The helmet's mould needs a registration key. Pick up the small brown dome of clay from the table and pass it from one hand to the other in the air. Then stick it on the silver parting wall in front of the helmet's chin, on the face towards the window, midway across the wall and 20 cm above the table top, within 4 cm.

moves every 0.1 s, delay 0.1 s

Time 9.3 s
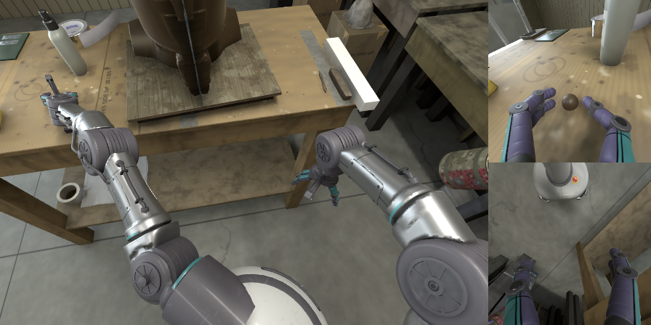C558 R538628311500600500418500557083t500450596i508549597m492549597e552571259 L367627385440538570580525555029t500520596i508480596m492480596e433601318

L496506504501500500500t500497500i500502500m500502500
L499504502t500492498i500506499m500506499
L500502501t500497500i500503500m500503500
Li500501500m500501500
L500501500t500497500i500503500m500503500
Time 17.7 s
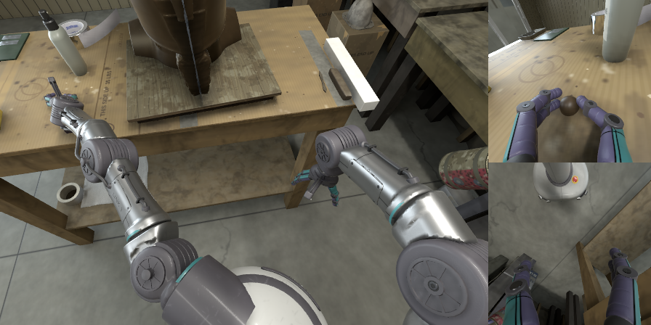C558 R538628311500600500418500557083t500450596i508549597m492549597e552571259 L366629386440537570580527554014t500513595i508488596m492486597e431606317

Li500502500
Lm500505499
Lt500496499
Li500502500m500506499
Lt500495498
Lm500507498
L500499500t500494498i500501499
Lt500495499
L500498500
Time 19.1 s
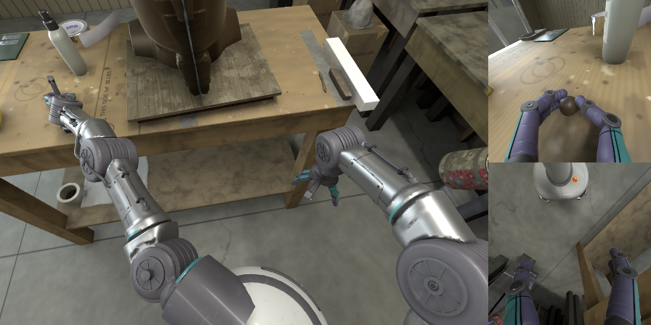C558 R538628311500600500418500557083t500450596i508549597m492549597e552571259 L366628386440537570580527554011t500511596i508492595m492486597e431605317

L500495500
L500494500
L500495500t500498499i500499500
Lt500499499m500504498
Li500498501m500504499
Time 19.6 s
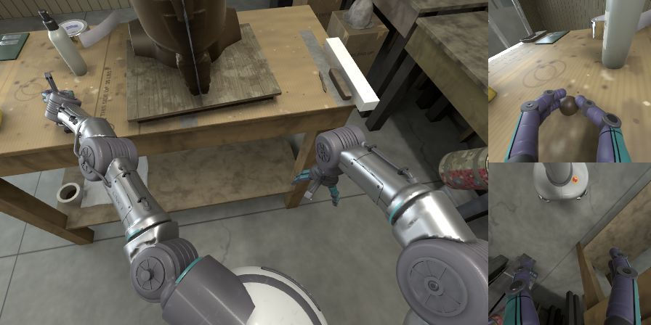C558 R538628311500600500418500557083t500450596i508549597m492549597e552571259 L366626386440537570580527554013t500512596i508490596m492486597e431605317

hold
Lt500494498i500502499m500506498
Lt500492497i500505498m500508497
hold
hold
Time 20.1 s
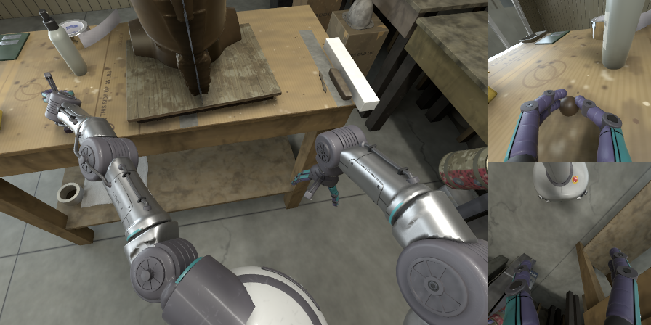C558 R538628311500600500418500557083t500450596i508549597m492549597e552571259 L366626386440537570580527554010t500511595i508493595m492486597e431605317

Lt500495498i500501500
Li500499501
L501499499t500496499m500508498
L501496499m500507498
L501494498500501500500i500499500
L502494497500502500500t500497499i500498500m500505498
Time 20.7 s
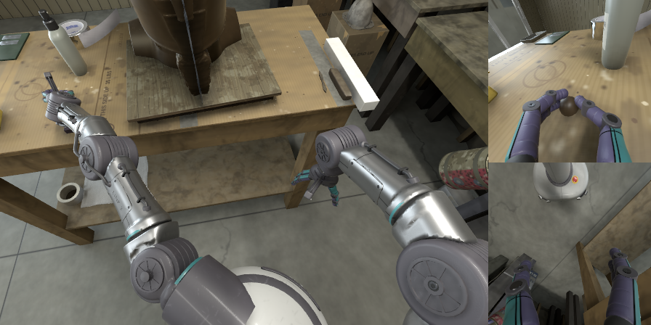C558 R538628311500600500418500557083t500450596i508549597m492549597e552571259 L366625386440537571580528554011t500511596i508493596m492486597e432603317

L503493496500502500500t500498500m500505499
L504494494500502500500t500499500i500498501m500504499
L505495493500503500500t500498499m500505498
L507496492500505500500m500504499
L508497490500506500500t500498499i500499500
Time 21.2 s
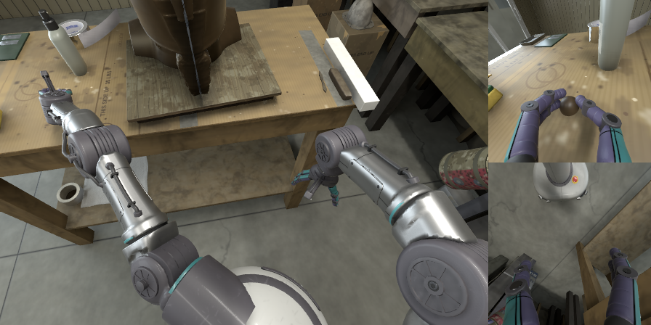C558 R538628311500600500418500557083t500450596i508549597m492549597e552571259 L368622383443537573582527550013t500512596i508490596m492486597e432594315

L509497487499506500500t500497499
L511498485499507501500t500496499i500501500m500505499
L512499484500508501500t500495498i500502499m500506498
L512499483500509500500t500495498m500507498
L513500482500509500500m500506498
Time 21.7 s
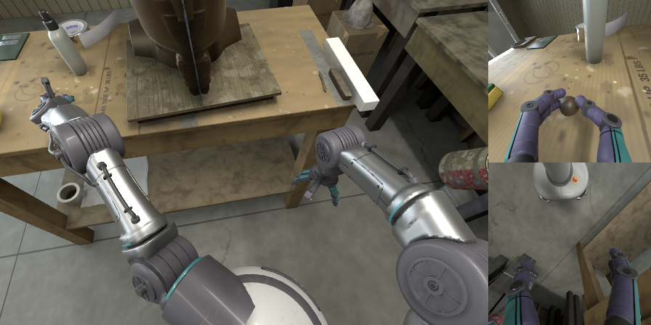C558 R538628311500600500418500557083t500450596i508549597m492549597e552571259 L374621376453537580588528538012t500511596i508491596m492486597e435582311

L513501481500509500500t500496499e509489498
L513501482500509500500m500507498e509492500
L512502484500508500500e507494499
L510503485500507500500e506497501
L509503488500506500500m500505499e505499503
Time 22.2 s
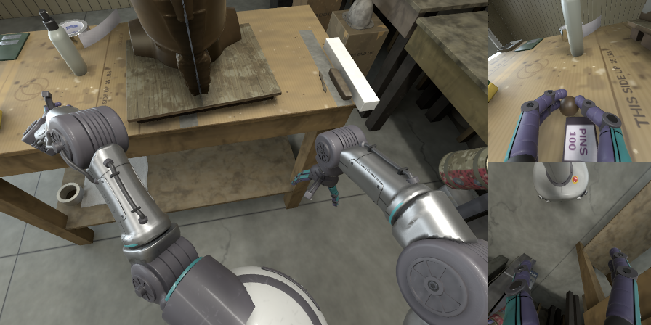C558 R538628311500600500418500557083t500450596i508549597m492549597e552571259 L381622366467537587593528524011t500511596i508492595m492486597e440578311

L507503491500505500500t500497499i500499501e502499501
L504503494500503500500t500498499
Li500498501m500504499
Lt500499500
hold
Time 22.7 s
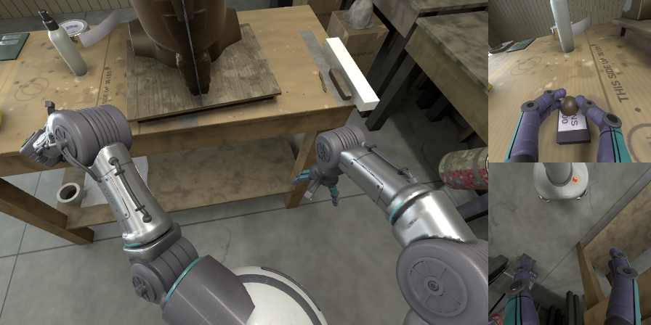C558 R538628311500600500418500557083t500450596i508549597m492549597e552571259 L383623363472537589594528518012t500512596i508490596m492486597e440578311

hold
Li500499500m500503499
hold
hold
Lt500499499
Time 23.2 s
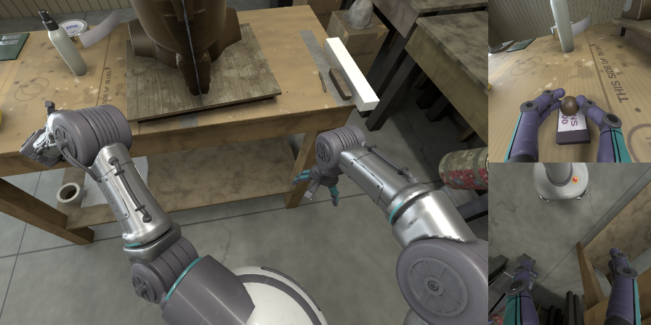C558 R538628311500600500418500557083t500450596i508549597m492549597e552571259 L383623363472537588594528518014t500512596i508489596m492486597e440578311

hold
hold
L500502500t500496499i500501500m500504499
L499503501t500492497i500504498m500507498
L499504502t500491497i500505498m500508498
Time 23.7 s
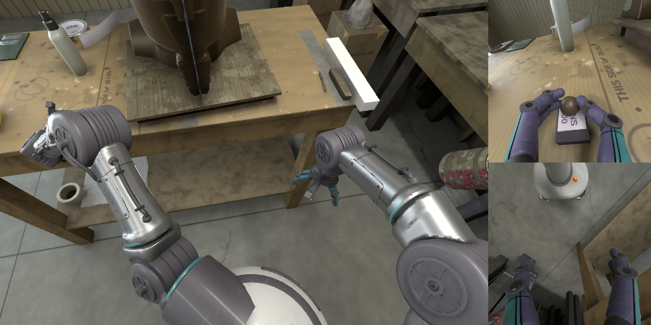C558 R538628311500600500418500557083t500450596i508549597m492549597e552571259 L383624363472537588594528518012t500512596i508490596m492486597e440578311

L500504501t500493498
L500503500t500496499i500501500m500507498
L500503500t500498499i500498501m500506498
L500502500t500499499m500505498
L500502500t500499500i500497501
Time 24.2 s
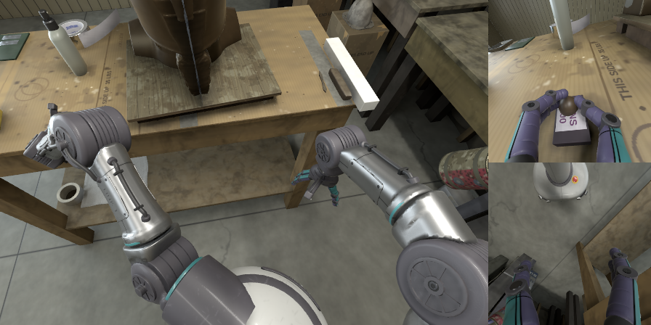C558 R538628311500600500418500557083t500450596i508549597m492549597e552571259 L383625364472537589594528518011t500511595i508492595m492485597e439579311

Lm500505499
Lt500499500i500499500m500503499
Lt500500499i500501500m500501500
Lm500499500
Lt500501500i500500499
Lt500502500i500499500m500499500
Li500498500m500499500
Lt500504501i500497501m500498500
Lt500504501i500497500
Lt500505501i500498500m500499500
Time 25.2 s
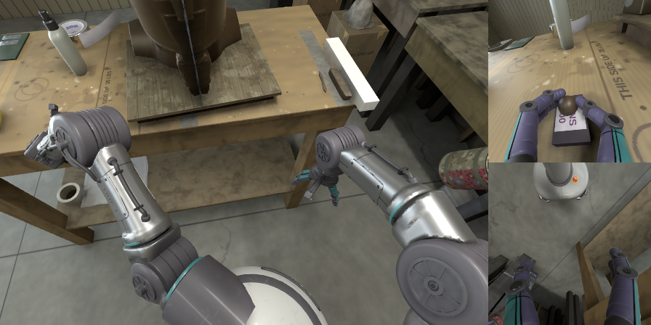C558 R538628311500600500418500557083t500450596i508549597m492549597e552571259 L383626364472537589594528518014t500512595i508490596m492483597e439579311

Lm500501500
L500500500t500507501i500498500m500500499
Lt500510501i500495500m500499499
L500499500i500496501m500499500
L500498500t500513501i500494501m500497500
Lt500512501i500495501
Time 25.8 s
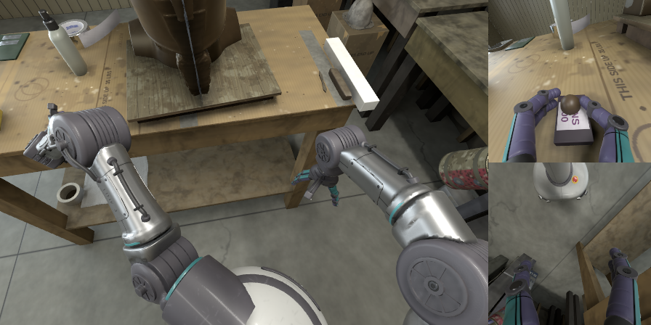C558 R538628311500600500418500557083t500450596i508549597m492549597e552571259 L383625364472537589594528518027t500520595i508484596m492481597e439579311

L500499500t500508501
Lt500498500
Lt500495500
Li500499500
L500497499500501500500t500499500i500497500m500498500
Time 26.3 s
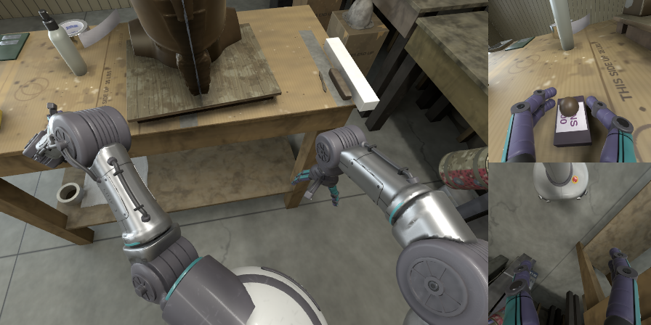C558 R538628311500600500418500557083t500450596i508549597m492549597e552571259 L383625364472537588594528518032t500523596i508480597m492479597e439579311

L500490498
L501485497498505504500
L501485496496513512500
L500488496494519518500
L499492497492522521500
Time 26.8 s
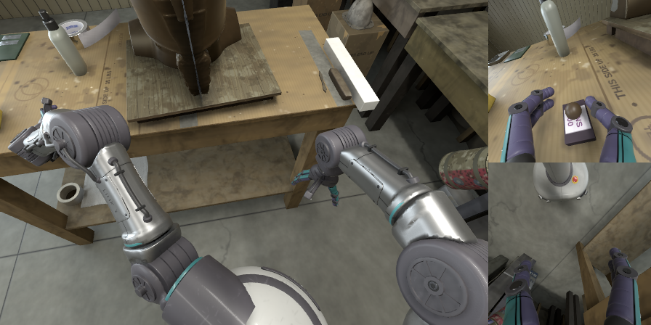C558 R538628311500600500418500557083t500450596i508549597m492549597e552571259 L383619362482539590591543500035t500523596i508477597m492477597e439578310

L500495497492523522500t500501500i500499500m500499500
L500497497492523521500
L500497497492522521500t500502500i500498500m500498500
L500498497492522521500
L500498497492523521500t500502500i500498500m500498500
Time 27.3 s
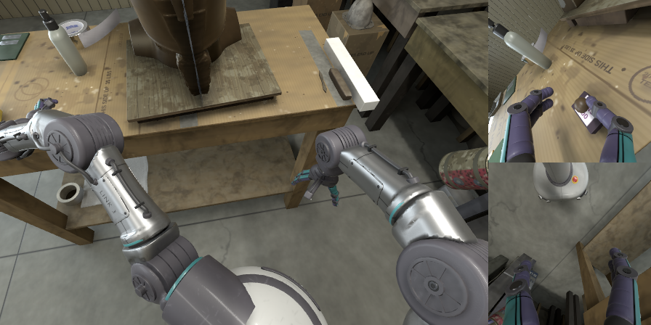C558 R538628311500600500418500557083t500450596i508549597m492549597e552571259 L384617361500548588562568462037t500525596i508476597m492476597e435581310

L500498497492523521500e492511502
L500498497493522521500t500502500i500498500m500498500
L500498497493522521500
L500499497492523521500t500502500i500498500m500498500
L501500497492523521500m500498500
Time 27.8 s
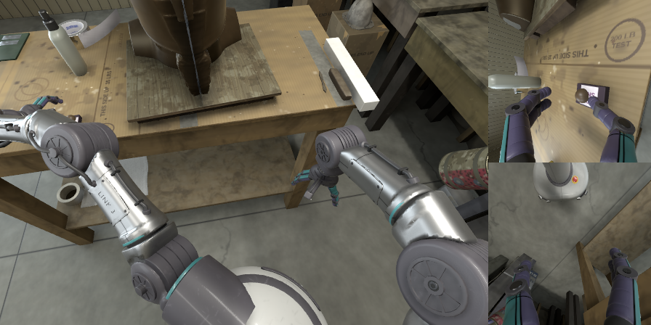C558 R538628311500600500418500557083t500450596i508549597m492549597e552571259 L384617359514565575504575434042t500527596i508474597m492474597e430587310

L501500497492523521500t500502500i500498500m500497500
L501500498492522521500i500498500m500498500
L501501497492522521500t500502500i500497500m500498500
L501500497492523521500t500502500
L501501497492523521500t500502500i500498500m500498500
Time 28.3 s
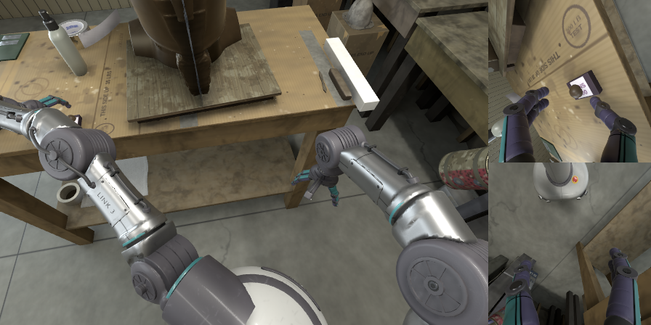C558 R538628311500600500418500557083t500450596i508549597m492549597e552571259 L384618357514581557448555434047t500529596i508471597m492471597e429589310

L501502497493522521500
L501502498493522521500t500502500i500499500m500498500e510503509
L501503498492523521500t500501500i500499500
L501505498492522520500t500501500i500499500
L501504499494519517500i500499500
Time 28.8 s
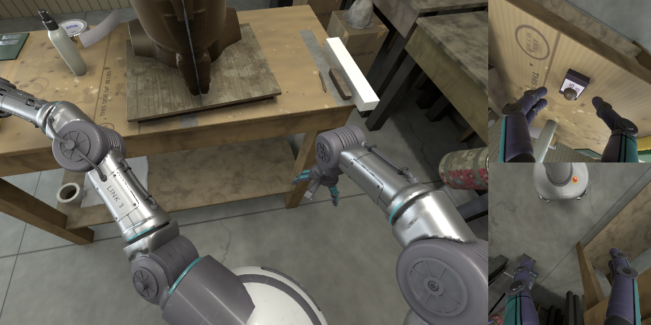C558 R538628311500600500418500557083t500450596i508549597m492549597e553571259 L384619356500591541411519459051t500531596i508470597m492469597e434590314

L501503499495515514500
L501502499496511511500
L501502499497507507500
L501501499499503503500
hold
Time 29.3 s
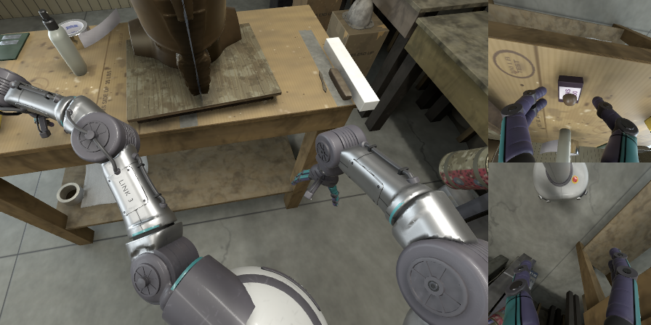C558 R538628311500600500418500557083t500450596i508549597m492549597e552571259 L385621355491593536403500476051t500532596i508469597m492469597e438590317

L500499500
hold
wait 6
L500503501t500499500i500501500m500501500
L499507502t500494500i500504500m500504500
L498511503501500501500t500499500i500501500m500501500
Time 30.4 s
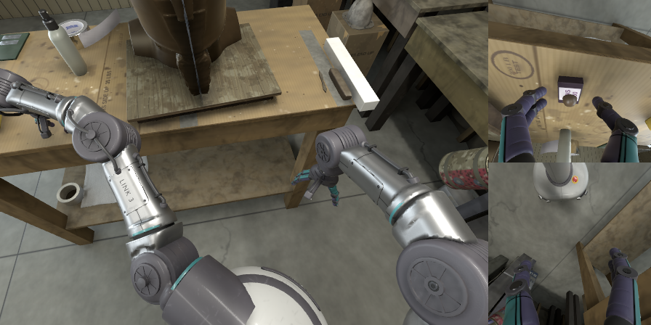C558 R538628311500600500418500557083t500450596i508549597m492549597e552571259 L385622356491593536403500476049t500530596i508470597m492470597e438590317

L498513503t500498500i500502500m500502500
L499512503t500493499i500507499m500507499
L499510503t500501500i500501500m500501500
L499507503t500495500i500505500m500505500
L500505502t500502500i500498500m500498500
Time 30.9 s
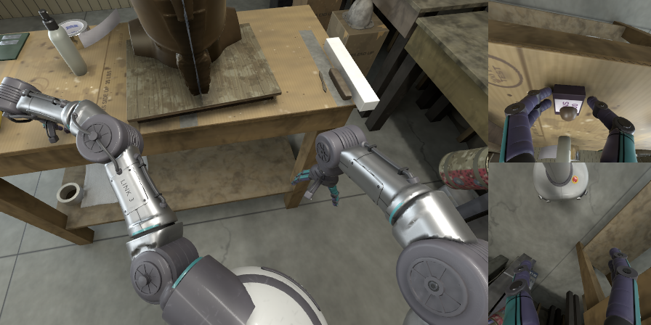C558 R538628311500600500418500557083t500450596i508549597m492549597e552571259 L384628358491592537403500476041t500526596i508474597m492474597e438593318

Li500499500m500499500
hold
Lt500498500i500501501m500502500
Lt500495500i500504501m500505500
hold
Lt500495500i500505501m500505500
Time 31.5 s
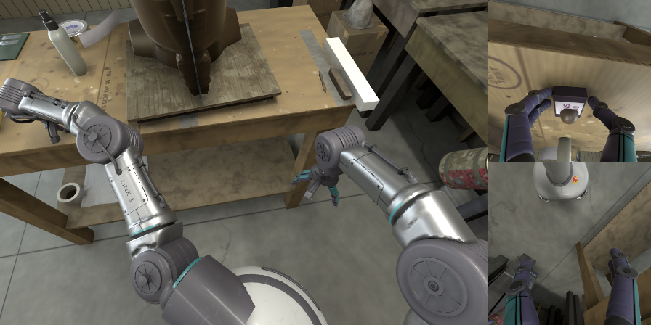C558 R538628311500600500418500557083t500450596i508549597m492549597e552571259 L384628358491592537403500476038t500525596i508476596m492476597e438593319

Lt500495500m500505500
Lt500501500m500500501
Lt500501500i500505500
hold
Lm500501499
hold
L498502500500499501500
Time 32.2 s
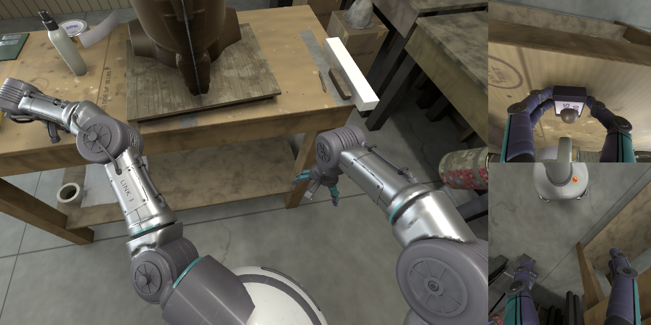C558 R537628311500600500418500557083t500450596i508549597m492549597e552571259 L384628358491592537403500476035t500523596i508477597m492478597e438593319

hold
Lt500496500i500503500m500503500
Lt500489498i500508499m500508499
Lt500483495i500513497m500513497
Li500515497m500514496
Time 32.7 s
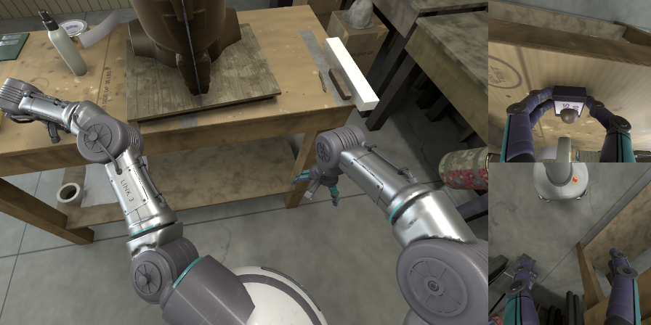C558 R537628311500600500418500557083t500450596i508549597m492549597e552571259 L384628358490592537403500475032t500520596i508477596m492478597e438593319

Lt500484495i500516497m500517496
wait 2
L499500500
hold
L499498500
L499496499
L500495499t500486495i500511498m500513497
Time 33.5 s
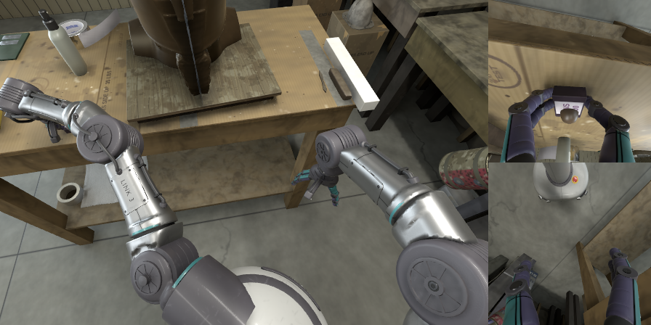C558 R538628311500600500418500557083t500450596i508549597m492549597e552571259 L384628358490592537403500475030t500520596i508479596m492480597e438593318

L501493500t500488496i500509498m500510497
L500492500
L500491500
L500493500
L500494500
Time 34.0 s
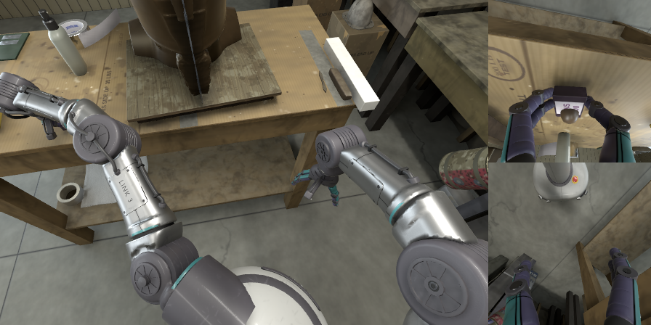C558 R538628311500600500418500557083t500450596i508549597m492549597e552571259 L384624358490592537403499475030t500521596i508479597m492479597e437591317

hold
hold
hold
hold
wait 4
R502499499500504500500t500503500i500497500m500497500 L505496499500502500500
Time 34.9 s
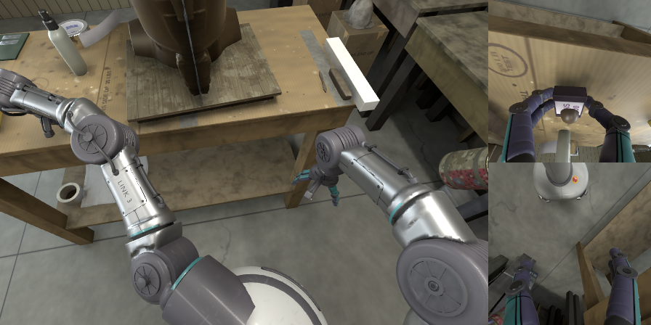C558 R538628311500600500418500557083t500450596i508549597m492549597e552571259 L384623358490592537403499475030t500521596i508479597m492479597e437591317

R504499499500509500500t500506500i500494500m500494500 L510493498500503500500e510497505
R507498499500514500500t500509500i500491500m500491500 L515489498500504500500
R508498499500517500500t500511500i500490500m500490500 L519486498500506500500
R508498498500518500500t500510500i500489500m500489500 L524483497500508499500
R508498498500519500500t500508500i500489500m500489500 L527481497500508499500
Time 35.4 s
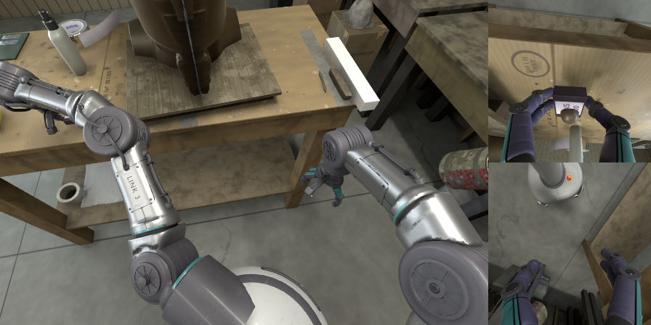C558 R541627310500600500435500576063t500463596i508537597m492537597e552570258 L393617357494592538401500485030t500521596i508479597m492479597e446586319

R509498499500519500500t500505500i500489500m500489500 L529479496500508500500
R508498499500518500500t500505500i500491500m500491500 L529479496500509500500
R508497498500518500500t500505500i500496500m500496500 L529479497500509500500e522489499
R508498498500519500500t500507500i500497500m500497500 L529480497500509500500e522491499
R509498499500519500500t500501500i500496499m500496499 L529481496500509500500e522488496
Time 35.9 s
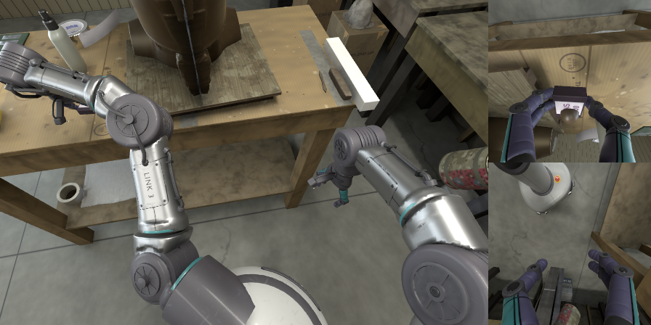C558 R545626309500600500466500594044t500471597i508526597m492526597e552568256 L408606355500592539400500501030t500521596i508479597m492479597e459580319

R509498499500518500500t500512498i500486497m500486497 L530482496500510499500e521483490
R508498498500518500500t500499500i500499500m500499500 L531484496500511499500e521480486
R508498498500519500500t500501500 L532487496500511500500e522481484
R508498498500519500500t500499500i500505501m500505501 L533491495500511500500e523484484
R508498498500518500500t500501500i500503500m500503500 L533494495500511500500e522486484
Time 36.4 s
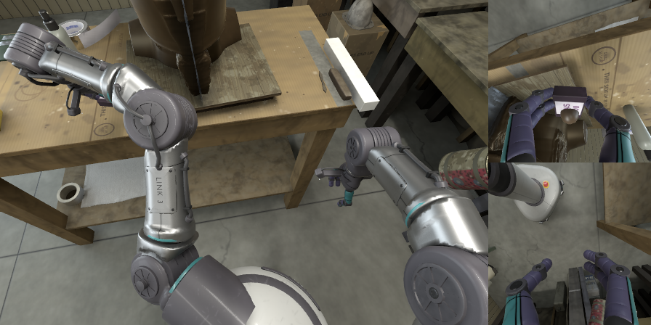C558 R550625309500600499500501600037t500474596i508522597m492522597e552567255 L425599353508592538402500521030t500521596i508479597m492479597e470570312

R508497498500518500500i500502500m500502500 L532497495500511500500e520486482
R509497499500518500500 L532501494500512500500e518487480
R509498499500519500500 L532504494500512500500e516488480
R508498499500519500500 L531507495500512500500e513487478
R508498498501518500500 L530510495500512500500e507485475
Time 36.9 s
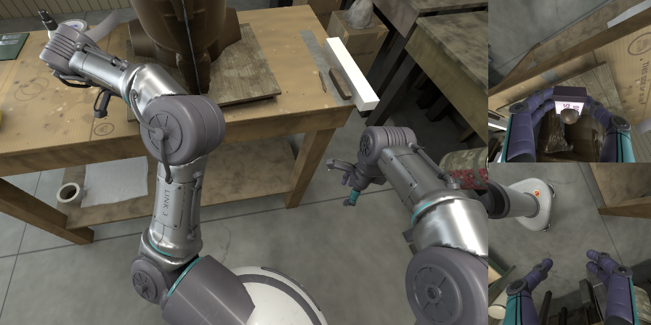C558 R554624308499600499531501595038t500475596i508524597m492524597e551567255 L441600350515592536408500539030t500521596i508479597m492479597e479565303

R508498498500518499500 L529512494500511500500e503486474
R507498499500518500500 L530512494500511500500e500488476
R507498500500518500500 L530513494500512500500e499490479
R506498500500519500500 L529513494500512500500e497492482
R504498500499519500500 L529514494500512500500e496493485
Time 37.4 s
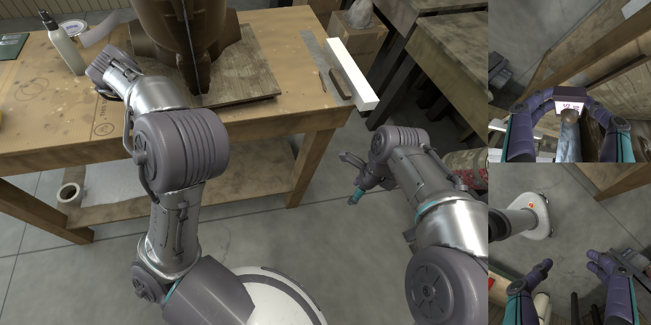C558 R558623308500600500564500577038t500475596i508524597m492524597e550566254 L459607347523592531420500560030t500521596i508479597m492479597e480557289

R502498501499518500500 L529514494500512500500e496495488
R501499501499518500500e500502503 L530513494500511500500e496496490
R500499502499518500500 L530513495500511500500e496497493
R499499503498518500500e503504503 L529514494500512500500e495498496
R497499503498519500500 L529514494500512499500e495498498
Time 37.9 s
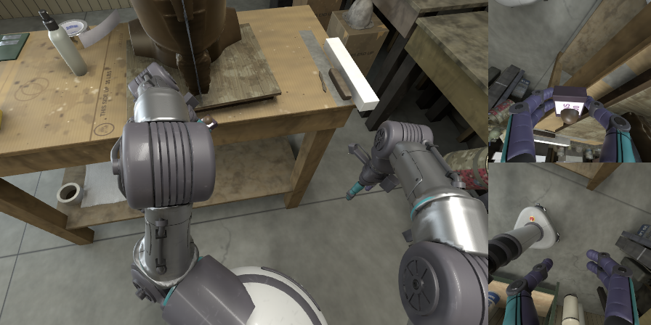C558 R559623309499600497586502550038t500475596i508524597m492524597e550568256 L475615344529592525435500576030t500521596i508479597m492479597e478555284

R497499503498519500500e501504504 L530513495500511500500e496499500
R497498503498518500500e503505504 L529513495500511500500e497500502
R497499504498518500500 L530513494500512500500e498501504
R496499504498518500500 L530513493500512500500e498501505
R496499503498518500500e501504504 L530513492500511500500e496501506
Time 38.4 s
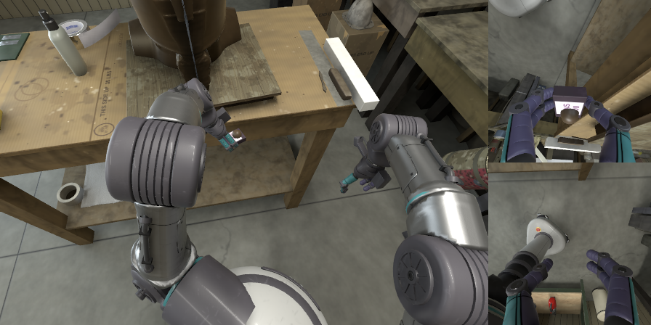C558 R557622310498600494598503518038t500475596i508524597m492524597e550570259 L492623341534592518453500588030t500521596i508479597m492479597e477555285

R497499503499519500500e504505503 L531513491500510500500e495502507
R497499503499519500500 L532512489500510500500e496502508
R496499504498518500500e502505505 L531510488500510500500e498502508
R497499504498518499500e503506505 L531509488500509500500e499503509
R497499503498518500500 L532508487500508499500e501504508
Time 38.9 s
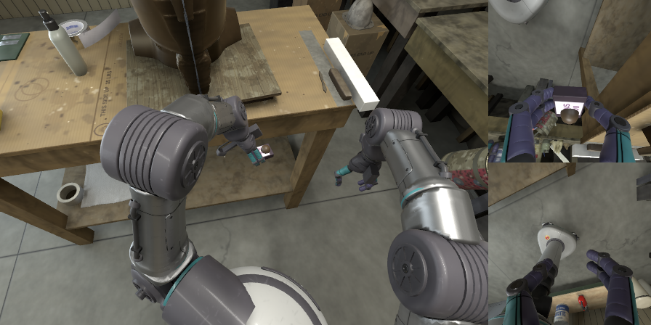C558 R555622312496600492599503486038t500475596i508524597m492524597e551572260 L507629336536592512469500595030t500521596i508479597m492479597e476556288

R497499503498518500500 L531507485500507499500e504504507
R497498504498519500500e501505504 L530506484500507500500e506503506
R497499503498519500500e502505504 L530506484500506500500e508504506
R497499503498518500500 L530505483500505500500e511504503
R496500504499518500500e502505504 L530504482500505500500e516504499
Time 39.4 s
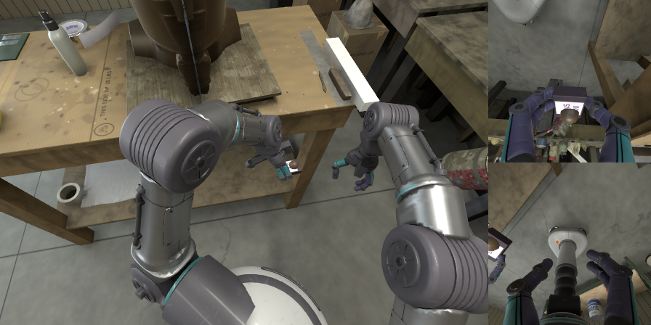C558 R554621314493599490587501450038t500475596i508524597m492524597e551576263 L526633326538592507482500598030t500521596i508479597m492479597e480558292

R495500504499518500500e502505503 L530504481500505500500e519504496
R496500504499518500500 L529504481499505500500e519505495
R495502504499519500500 L525503484500504500500e517505495
R494503504499518500500 L521503487500503499500e515504495
R495503503499514500500 L516502490500503499500e511503496
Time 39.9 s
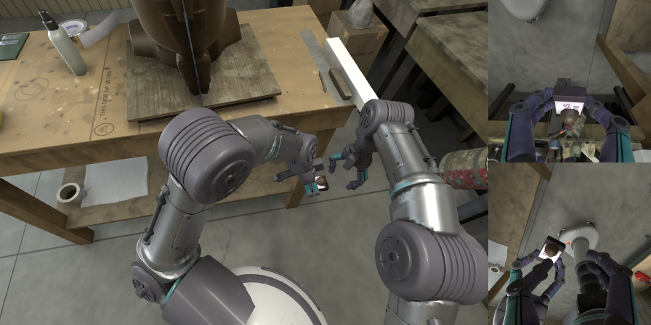C558 R551622316490599491567500426038t500475596i508524597m492524597e551578265 L539635318538592504490500599030t500521596i508479597m492479597e488560290

R496502502500510500500 L511501493
R498501501500506500500 L505500496500501500500
hold
hold
R499500500
hold
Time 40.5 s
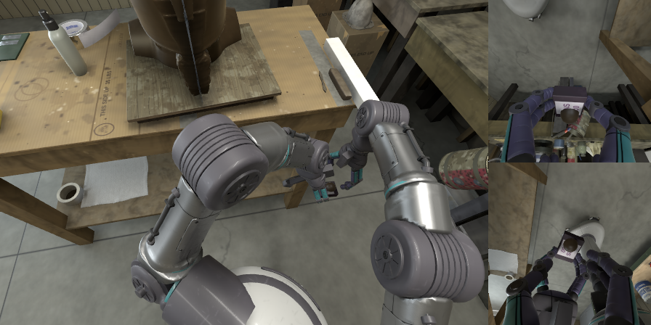C558 R550623317489599492557500418038t500475596i508524597m492524597e550579265 L543635315539592503492500600030t500521596i508479597m492479597e491561288

hold
hold
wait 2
R500504499501500499500t500501500
R500508498502500499500t500502500i500498500m500498500
R499512498502500498500t500504499i500497499m500497499
